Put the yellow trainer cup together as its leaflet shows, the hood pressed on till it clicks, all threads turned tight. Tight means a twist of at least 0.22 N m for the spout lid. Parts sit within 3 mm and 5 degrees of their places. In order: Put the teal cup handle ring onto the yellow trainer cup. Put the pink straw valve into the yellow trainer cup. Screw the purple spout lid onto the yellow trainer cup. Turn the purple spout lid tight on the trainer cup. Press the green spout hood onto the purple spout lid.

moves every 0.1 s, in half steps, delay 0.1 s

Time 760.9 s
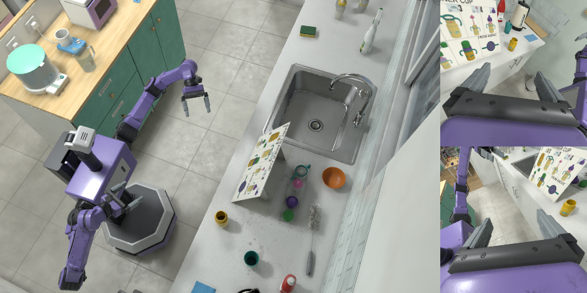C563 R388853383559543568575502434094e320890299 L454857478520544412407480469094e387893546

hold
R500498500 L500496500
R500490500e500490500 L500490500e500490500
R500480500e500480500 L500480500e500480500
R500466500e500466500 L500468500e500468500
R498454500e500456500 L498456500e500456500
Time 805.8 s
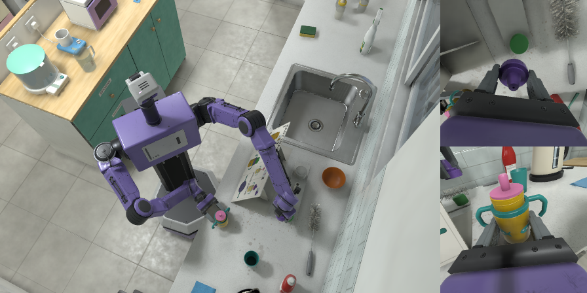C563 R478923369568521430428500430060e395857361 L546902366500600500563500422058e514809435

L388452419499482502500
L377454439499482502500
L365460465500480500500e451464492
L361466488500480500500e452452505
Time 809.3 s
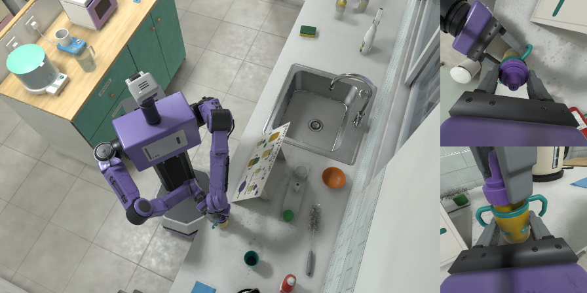C563 R478923369568521430428500430060e395857361 L477907370500600500598500478058e483793429

L500502500500546500500e512502501
L500504500500592500500
L500504500500632500500
L500504500500648500500
L500502500500654500500
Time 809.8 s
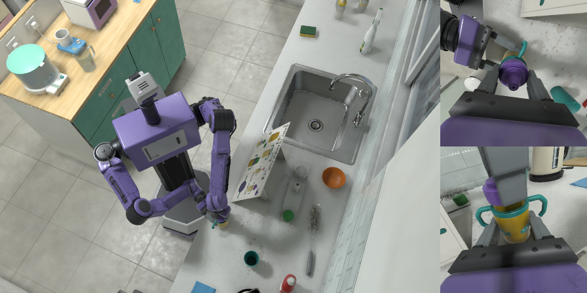C563 R478923369568521430428500430060e395857361 L477907370501600500579500439058e488794429

L500502500500656500500e553522506
L500502500500656500500
L500502500500656500500
L500502500500656500500
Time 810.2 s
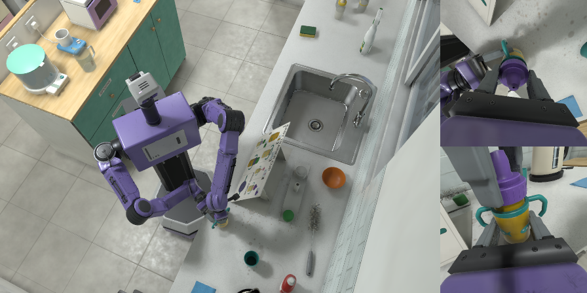C563 R478923369568521430428500430060e395857361 L477907370501600500520500402058e494797430

L500502500500656500500e541524505
L500502500500656500500
L500502500500656500500
L500502500500656500500
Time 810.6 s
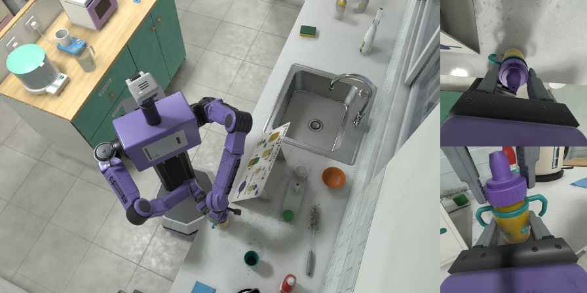C563 R478923369568521430428500430060e395857361 L477908370500600500434500425058e503801431

L500502500500656500500e529520504
L500502500500656500500
L500502500500656500500
L500500500501654498500
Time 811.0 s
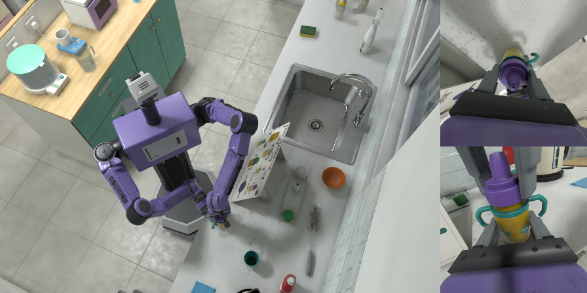C563 R478923369568521430428500430060e395857361 L477908370500600499401500487058e506804432

L500500500501654498500
L500500500500654500500e516516502
L500500500500656500500
L500500500500656500500
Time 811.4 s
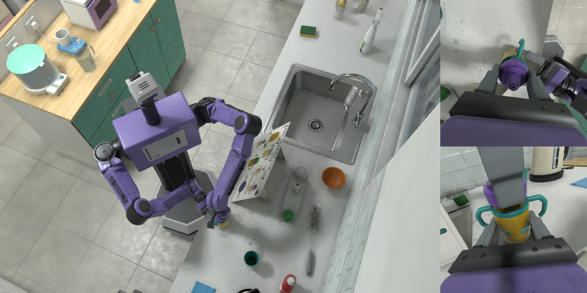C563 R478923369568520430428500430060e395857361 L477908370500600500430500571058e510808432

L500500500500654500500
L500500500500654500500
R500500500 L500500500500654500500e509510501
L502500501498654499500
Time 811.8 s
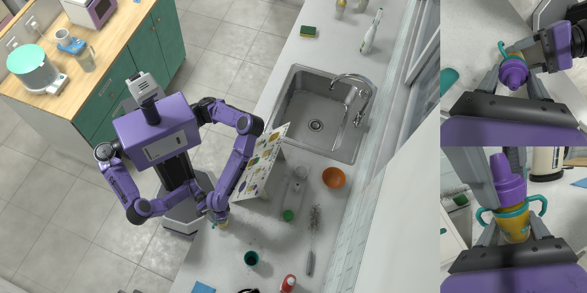C563 R478923369568521430428500430060e395857361 L477908370500600500494500600058e512810432

L500500500498654499500
L499500502500654500500
L500500500501648498500
L500500500500610500500
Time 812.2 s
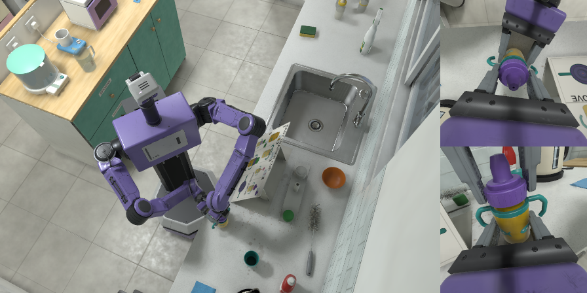C563 R478922369568520430428500430060e395857361 L477908370500600500568500573058e514811433

L500498500500558500510
L500498500500484500500e496494499
L499500502500420500500
L500500500500374500500
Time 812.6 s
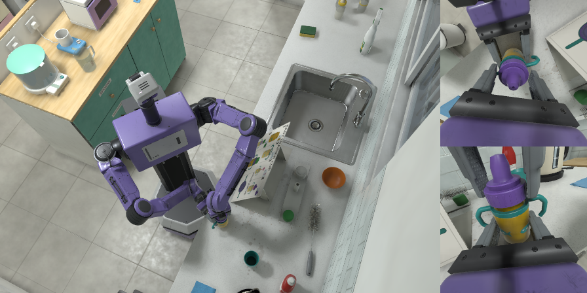C563 R478923369568521430428500430060e395857361 L477908370500600500593500538068e515812433

L500500500500354500500
L500500500500346500500e488486499
L500500500500344500500
L500500500498344499500
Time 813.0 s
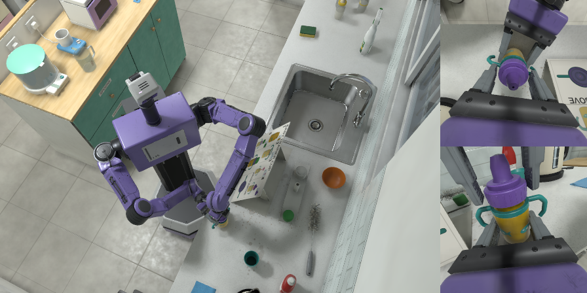C563 R478923369568521430428500430060e395857361 L477908370500600500547500588068e513811433

L500500500500344500500
L500500500498344499500
L500500500500344500500e484484498
L500498500500344500500
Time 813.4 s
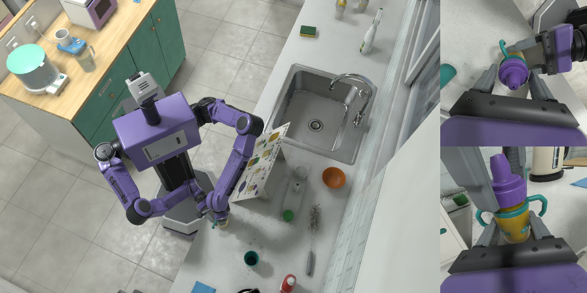C563 R478923369568521430428500430060e395857361 L477908370500600500467500595068e511809432

L500500500500344500500
L500498500498344499500
L499500502498344499500e478478496
L499500502498344499500
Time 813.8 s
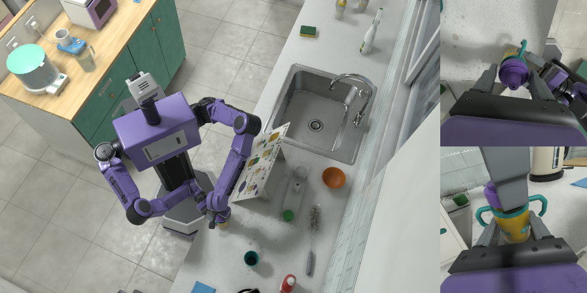C563 R478923369568521430428500430060e395857361 L477908370500600500408500540068e509806432

L500500500499344502500
L500500500499344502500e471478496
L500500500500344500500
L500498500500344500500
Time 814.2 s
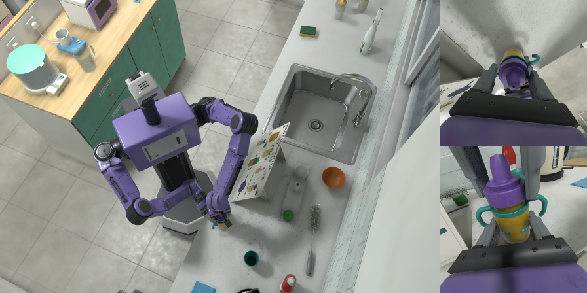C563 R478923369568521430428500430060e395857361 L477908370500600500408500460068e505803431

L500498500500344500500
L500498500500344500500e459476495
L500500500500344500500
L500500500500344500500
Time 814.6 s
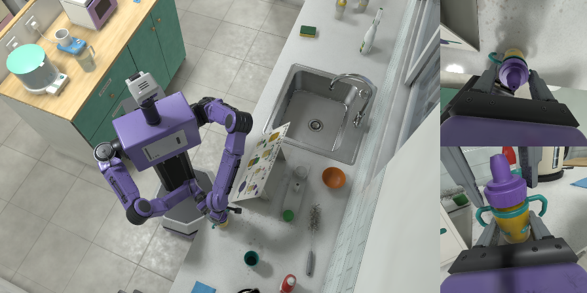C563 R478923369568521430428500430060e395857361 L477908370500600500477500403068e498799430

L500500500500344500500
L500500500500344500500
L500500500500344500500e443478494
L500500500500344500500
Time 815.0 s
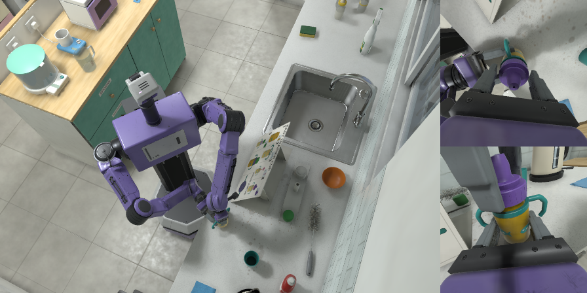C563 R478923369568521430428500430060e395857361 L477908370500600500548500412068e493796430

L500498500500352500500
L500500500500390500500
hold
L500500500
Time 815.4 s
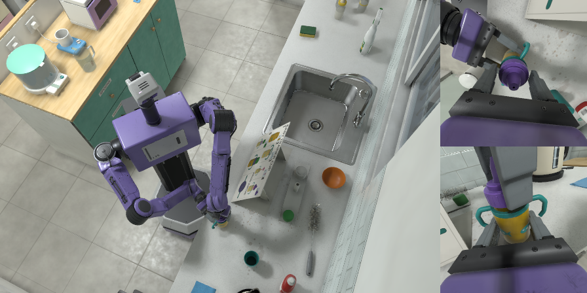C563 R478923369568521430428500430060e395857361 L477908370500600500597500476068e483793429

L500500500500492500500
hold
hold
hold
